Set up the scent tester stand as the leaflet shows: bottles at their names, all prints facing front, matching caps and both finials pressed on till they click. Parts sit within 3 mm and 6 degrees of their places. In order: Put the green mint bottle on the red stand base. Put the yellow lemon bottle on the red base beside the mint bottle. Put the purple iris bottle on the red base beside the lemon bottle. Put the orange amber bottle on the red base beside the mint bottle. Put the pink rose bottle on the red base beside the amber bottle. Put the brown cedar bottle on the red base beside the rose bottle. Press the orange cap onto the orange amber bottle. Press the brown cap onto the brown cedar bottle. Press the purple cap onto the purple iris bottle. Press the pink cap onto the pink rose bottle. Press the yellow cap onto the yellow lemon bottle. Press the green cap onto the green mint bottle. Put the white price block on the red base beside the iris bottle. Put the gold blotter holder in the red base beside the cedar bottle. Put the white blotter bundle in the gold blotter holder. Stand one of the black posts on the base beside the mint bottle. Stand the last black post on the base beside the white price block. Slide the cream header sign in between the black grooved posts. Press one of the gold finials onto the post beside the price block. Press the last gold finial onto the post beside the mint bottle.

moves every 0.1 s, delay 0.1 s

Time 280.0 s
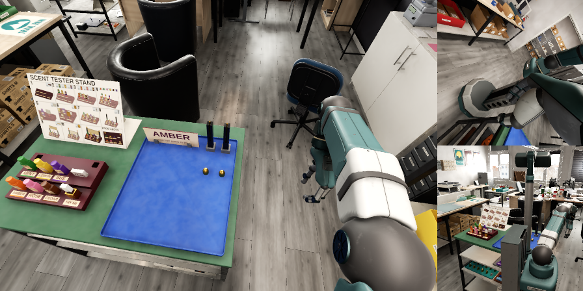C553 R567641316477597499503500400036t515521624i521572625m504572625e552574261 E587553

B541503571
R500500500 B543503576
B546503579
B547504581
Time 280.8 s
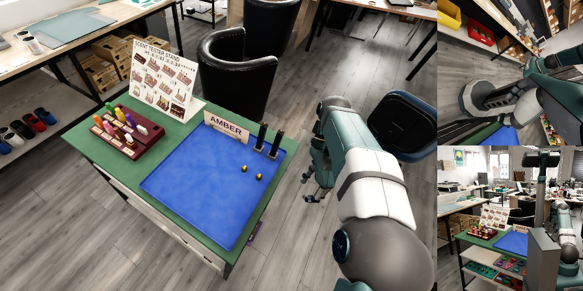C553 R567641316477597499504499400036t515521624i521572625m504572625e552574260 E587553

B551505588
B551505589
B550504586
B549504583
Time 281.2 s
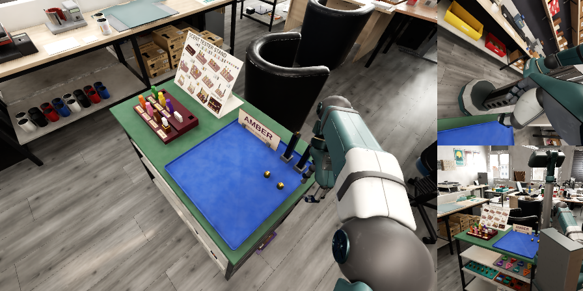C553 R567641316477597499504499400036t515521624i521572625m504572625e552574261 E587553

B548504583
B546504581
B545504577
B543504573
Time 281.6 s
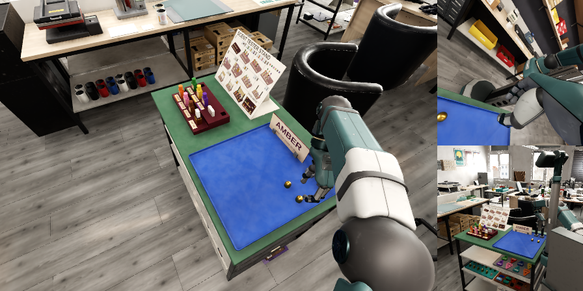C553 R567641316477597499504499400036t515521624i521572625m504572625e552574261 E587553

B540503569
B537503564
B535503560
B532503555
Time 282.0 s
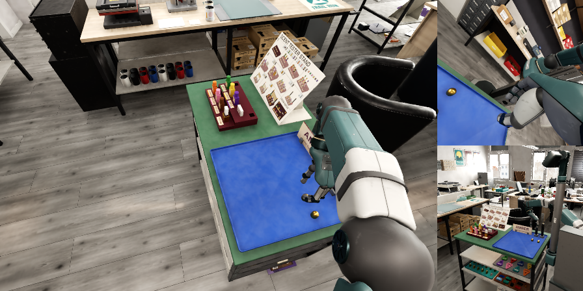C553 R567641316477597499504499400036t515521624i521572625m504572625e552574261 E587553

B528502547
B525502541
R501499499 B521502535
B517502529
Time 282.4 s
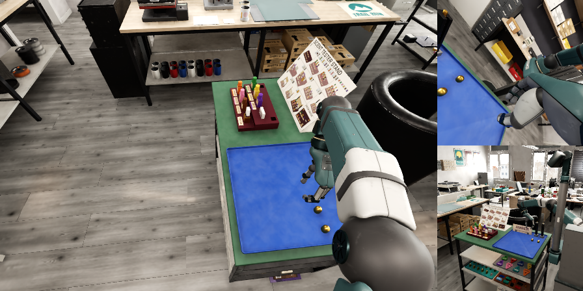C553 R567641316477597499504499400036t515521624i521572625m504572625e552574260 E587553

B513501522
R500500500 B510501516
R501500500 B506501510
hold
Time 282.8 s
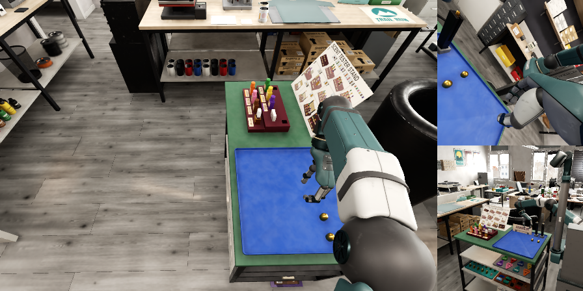C553 R567641316477597499503500400036t515521624i521572625m504572625e552574260 E587553

hold
hold
hold
hold
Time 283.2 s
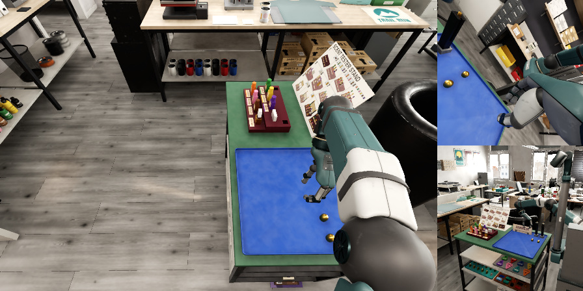C553 R568641316477597499503500400036t515521624i521572625m504572625e552574260 E587553

hold
hold
hold
hold
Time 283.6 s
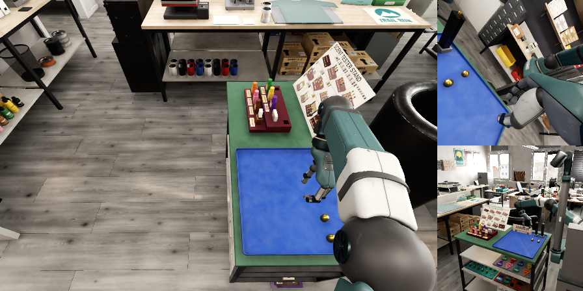C553 R568641316477597499503500400036t515521624i521572625m504572625e552574260 E587553

B501500500
B509500498
B521500496
B534500490
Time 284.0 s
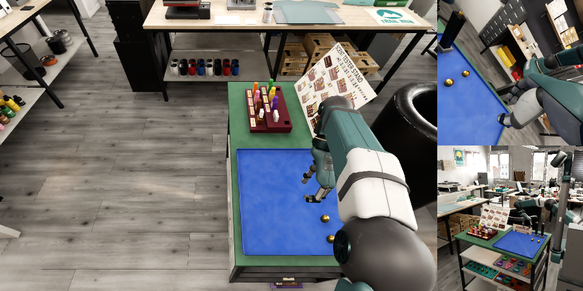C553 R568641316477597499503500400036t515521624i521572625m504572625e552574260 E587553

B546499483
B555498480
B562498481
B565497483
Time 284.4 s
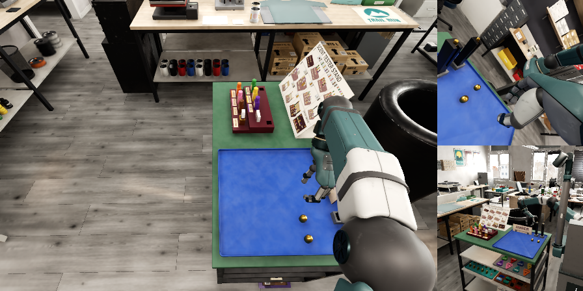C553 R568641316477597499503500400036t515521624i521572625m504572625e549574260 E587553

B566497484
B563497486
B558498489
B549498492
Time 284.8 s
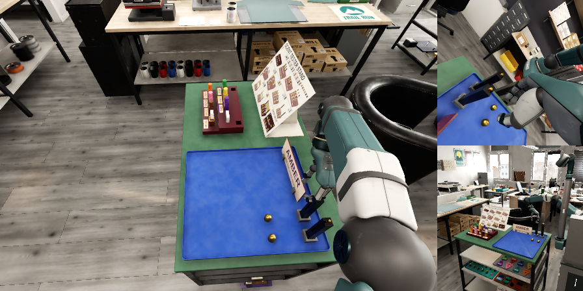C553 R567641316477597499503500400036t515521624i521572625m504572625e548574260 E587553

B539498494
B526498497
B513498501
hold
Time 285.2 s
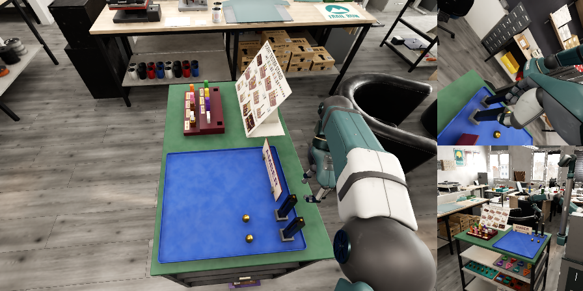C553 R567641316477597499503500400036t515521624i521572625m504572625e551574260 E587553

hold
hold
hold
hold
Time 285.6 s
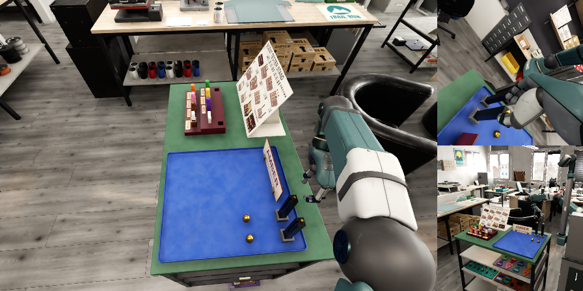C553 R568641316477597499503500400036t515521624i521572625m504572625e552574260 E587553

hold
R493502496500498500500 B500500500
R486504492500497501500
R481504490500496501500
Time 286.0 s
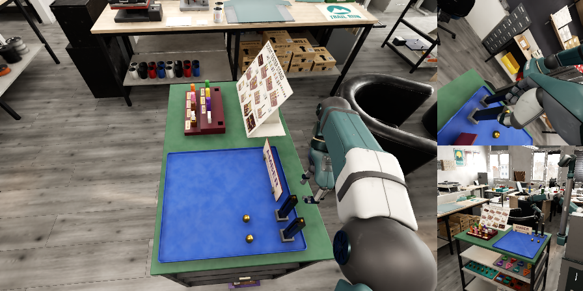C553 R565642315477597498506500400036t515521624i521572625m504572625e550571259 E587553

R482506490500496501500
R489510494500497501500
R497514498
R500517500
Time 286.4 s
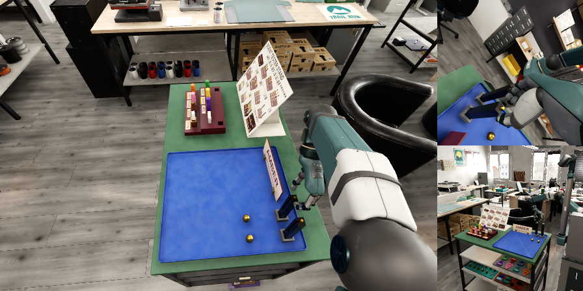C553 R560646312476597497510500400036t515521624i521572625m504572625e548569258 E587553

R500518500
R500516499
R500512499
R501506500
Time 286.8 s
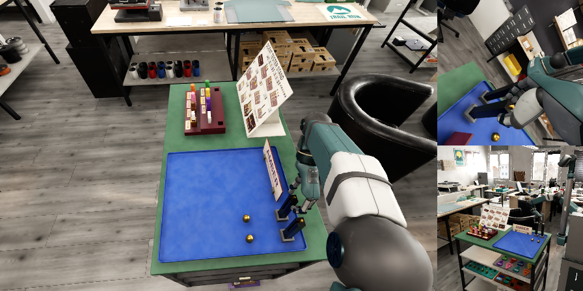C553 R560652312476597497510499400036t515521624i521572625m504572625e548571259 E587553

R500502500
R500500500
hold
Rt500506500i500494500m500494500
Rt500502500i500498500m500499500
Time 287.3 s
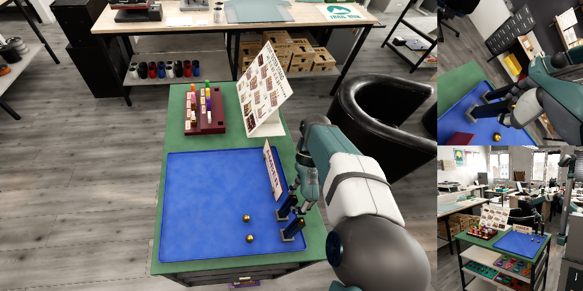C553 R560653312476597497510500400035t515522624i521572625m504572625e548571260 E587553

Rt500507499i500496499m500498499
Rt500504500i500495500m500495500
Ri500496500m500495500
Rt500502500i500496500m500496500
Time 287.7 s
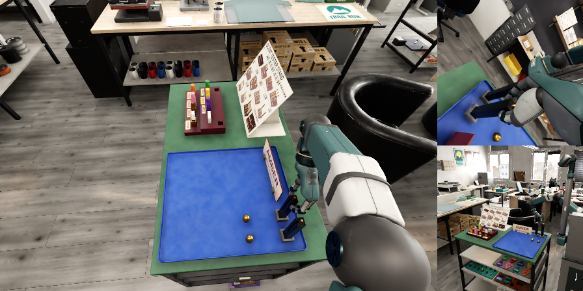C553 R560653312476597497510500400023t515528624i521566625m504567625e548571260 E587553

Rt500498500i501500500m500495500
Rt500503499i500498499m500499499
Rt501510498i500494499m500498499
Rt501517495i499490497m500497498
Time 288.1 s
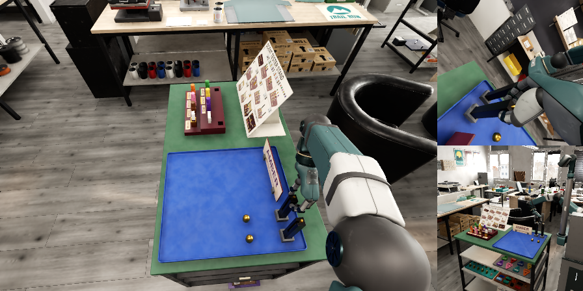C553 R560653312476597497510500400022t515527624i521564625m504564625e548571260 E587553

R500497500t501516495m500496498
R500485500t501516495i500489496m500494498
R500473499501499501500i500489497
R500469498506493505500
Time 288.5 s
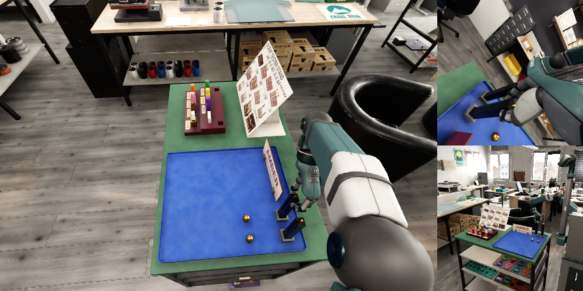C553 R560648312475597498510500401019t515530624i521564625m504564625e548569258 E587553

R501473498511486510500
R502480498515480512500
R503485499517477513500
R502488499517475512500
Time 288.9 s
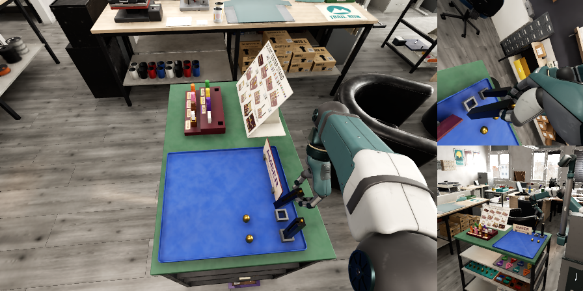C553 R560640312462592506530519406019t515530624i521563625m504564625e548561252 E587553

R502488499517474511500
R501488499516473509500
R501488500516473507500
R501488501516472506500
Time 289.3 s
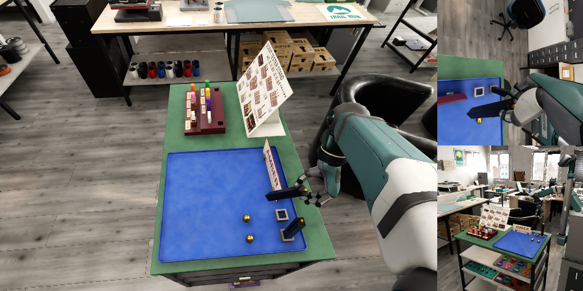C553 R560635312446583510557545431019t515530624i521563625m504564625e548552243 E587553

R501487500516471504500
R501487500515471503500
R501488501514471501500
R501488502514471500500
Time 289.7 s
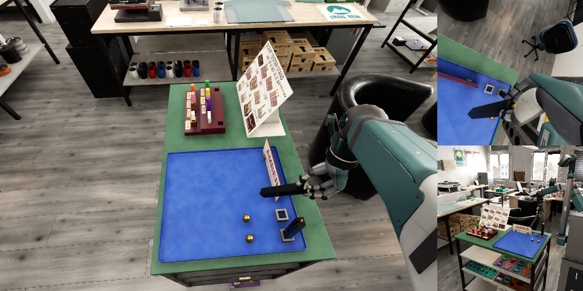C553 R560629312438579503575560471019t515530624i521563625m504564625e546545234 E587553

R501488503514470498500
R503491509513470497500
R506495516512470496500
R508498523512470494500
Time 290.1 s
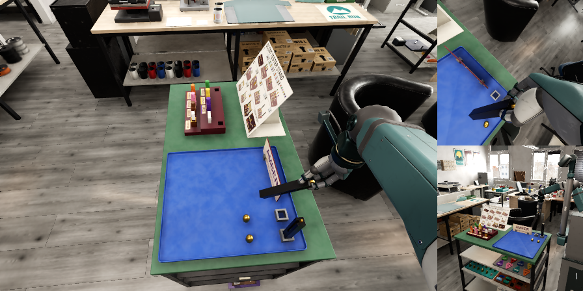C553 R561626315442581492579559516019t515530624i521564625m504564625e545542229 E587553

R509498525512471493500
R508498525512471492500
R508499525511471490500
R508499525511471489500
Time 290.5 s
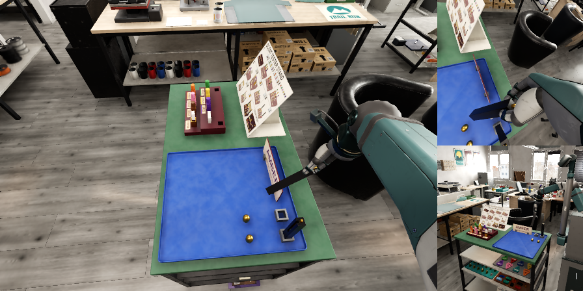C553 R565625324456588483569545557019t515530624i521564625m504564625e546543231 E587553

R507499525510471488500
R507499523510472487500
R506499522510473486500
R505499519510473484500
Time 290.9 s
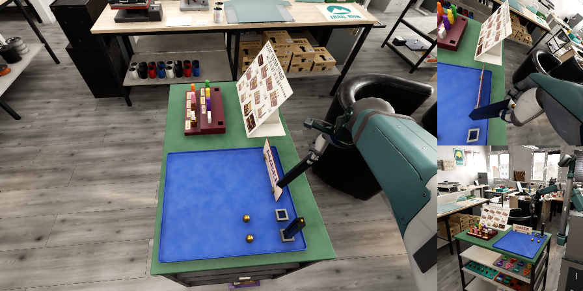C553 R570625336484597484541522589019t515530624i521563625m504564625e546545235 E587553

R503499515509473483500
R501499511508474482500
R500500508508476482500
R500500506507480484500
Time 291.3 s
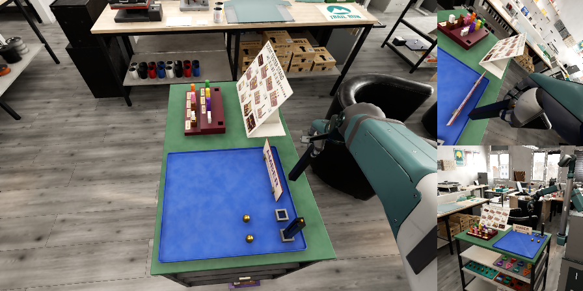C553 R572625341510599493512506599019t515530624i521563625m504564625e546545234 E587553

R500500504505485488500
R500500502502492493500
hold
hold
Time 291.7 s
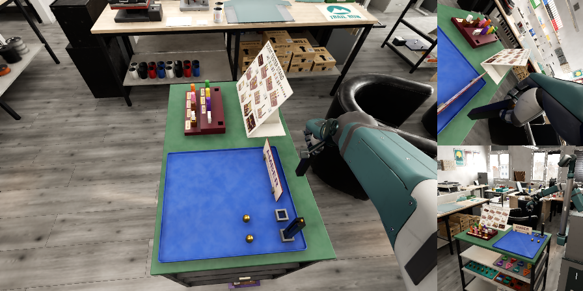C553 R573625343525597502494500600019t515530624i521563625m504564625e545544233 E587553

Rt502515496i499489496m500495498
B493500501
B482500503
B469500504
B457500505
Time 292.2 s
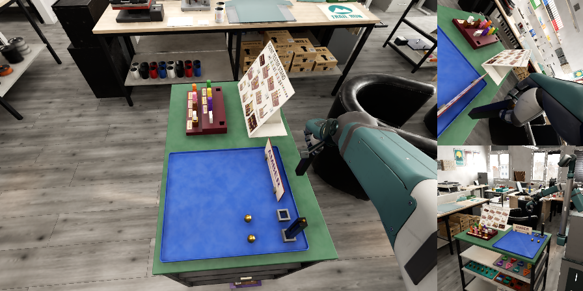C553 R573626343524597502494500600019t515529624i521563625m504564625e543544233 E587553

B447500506
B440500508
R499499500 B436500509
B433500510
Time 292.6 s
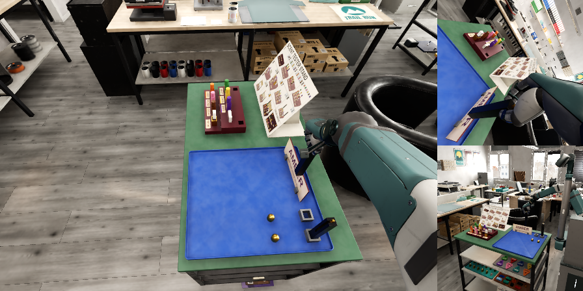C553 R573625343524597502494500600019t515529624i521563625m504564625e544544233 E587553

B434499510
B437499510
B443500508
B451500506
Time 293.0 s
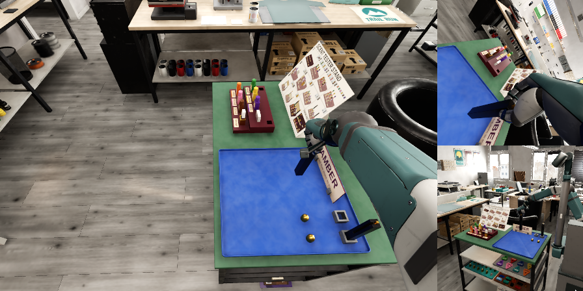C553 R573625343524597502494500600019t515529624i521563625m504564625e545544233 E587553

B462500506
B475500505
B488500502
B495500498
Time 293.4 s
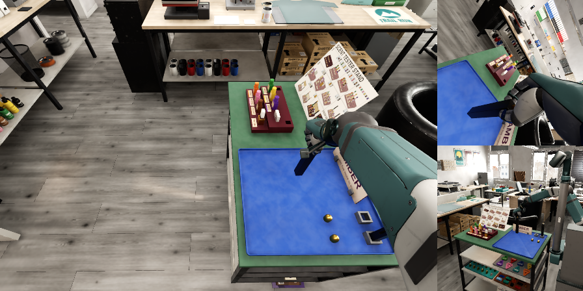C553 R573625343525597502494500600019t515529624i521563625m504564625e546544233 E587553

B496500492
B492500485
B488500478
R500499499 B484500470
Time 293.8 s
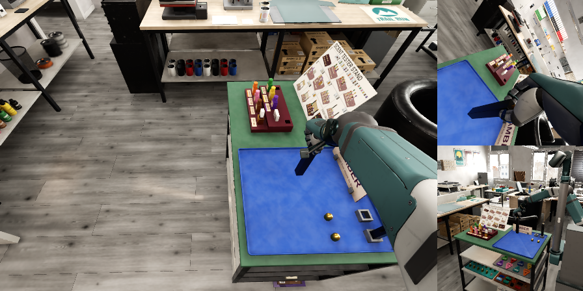C553 R573625343524597502494500600019t515529624i521563625m504564625e544544232 E587553

B480501463
B476501457
B473501451
B470501446
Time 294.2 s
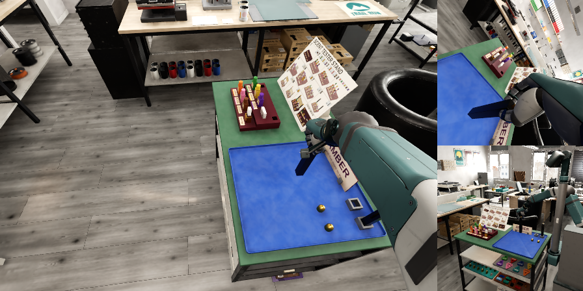C553 R573625343524597502494500600019t515529624i521563625m504564625e544544232 E587553

R501500499 B466502439
B463502434
B461503430
R500499500 B459503427
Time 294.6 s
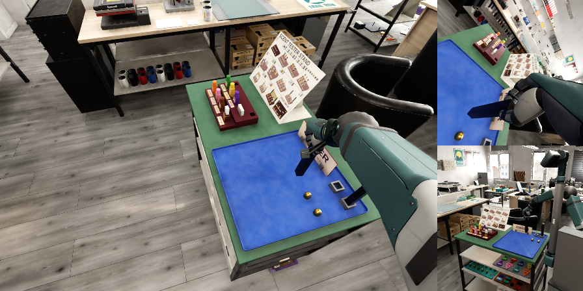C553 R573625343524597502494500600019t515529624i521563625m504564625e544544233 E587553

B456503423
B454503420
B453504416
B452504413
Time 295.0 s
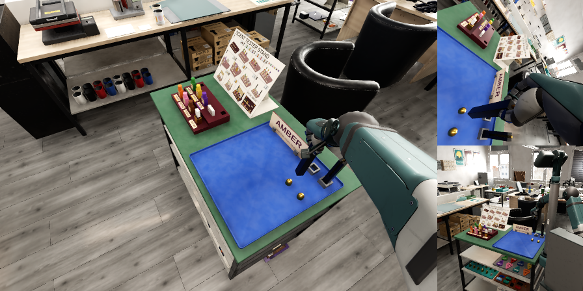C553 R574625343525597502494500600019t515529624i521563625m504564625e545544233 E587553

B451504413
B451504413
B451504412
B450504412
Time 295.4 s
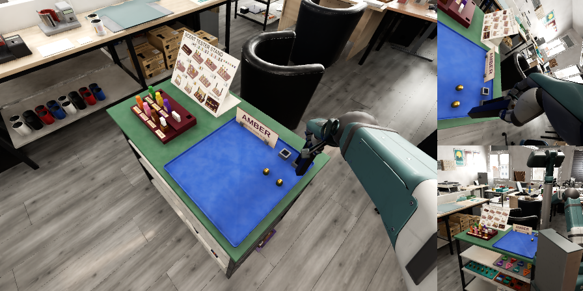C553 R574625343525597502494500600019t515529624i521563625m504564625e545544233 E587553

B451504414
B452504414
B453504416
B454504419
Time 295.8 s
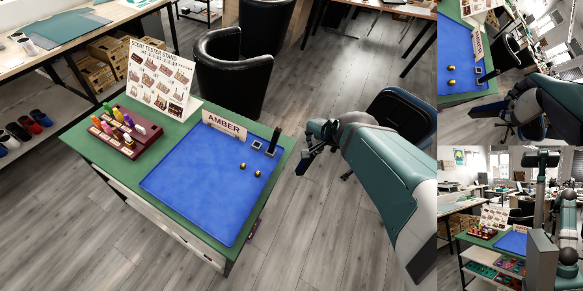C553 R574625343525597502494500600019t515529624i521563625m504564625e544544232 E587553

B456504422
B458504426
B460503431
Rt501516496m500496499 B463503436
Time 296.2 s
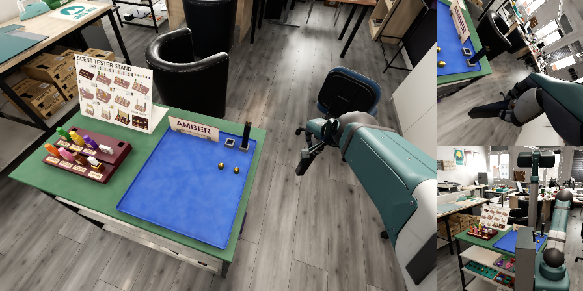C553 R574625343525597502494500600019t515529624i521563625m504564625e545544233 E587553

B466503440
B469503445
B472502452
R499500500 B475502458
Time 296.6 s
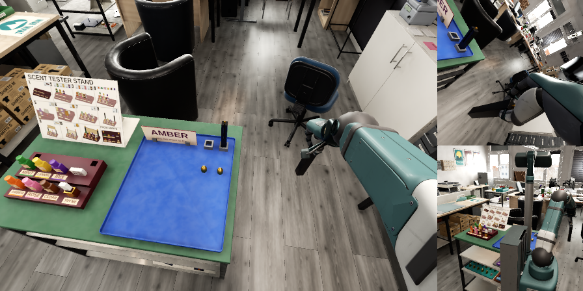C553 R574625343525597502494500600019t515529624i521563625m504564625e544544232 E587553

B478502463
B482501469
B487501478
R500499500 B491501483
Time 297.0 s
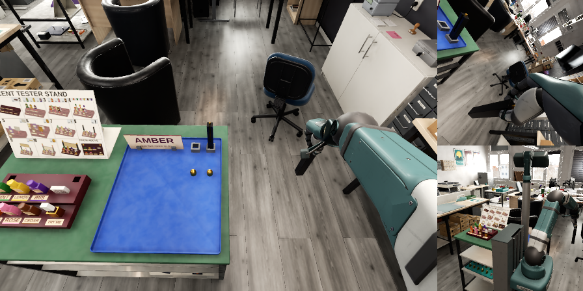C553 R573625343524597502494500600019t515529624i521563625m504564625e545544233 E587553

R500499500 B494501488
hold
hold
R500500500
